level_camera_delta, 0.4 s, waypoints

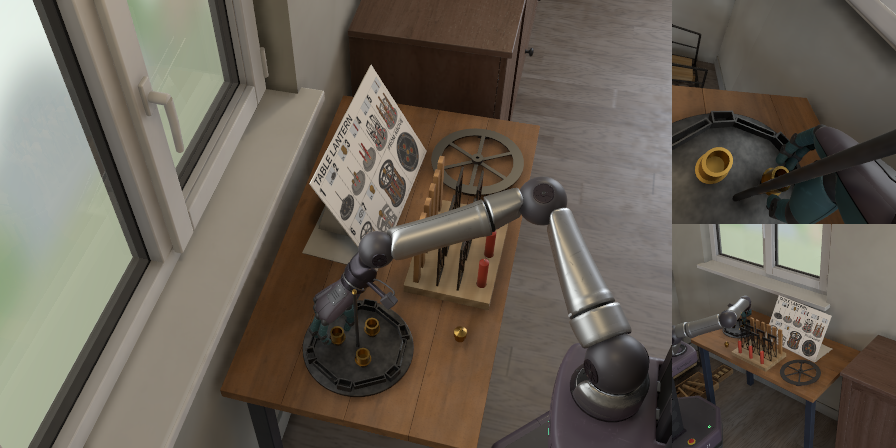R -84 1585 1016, 0 100 1, -89 0 -46, 37, tips 14 21 124, 24 73 125, 6 73 125, -10 40 62, -22 40 57. Base. Camera 1631, -4 77 64, 100 5 0

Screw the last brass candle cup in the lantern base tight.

R500501499500454500499t501500501i500500500m500500500r500500502l501500502 B500500500
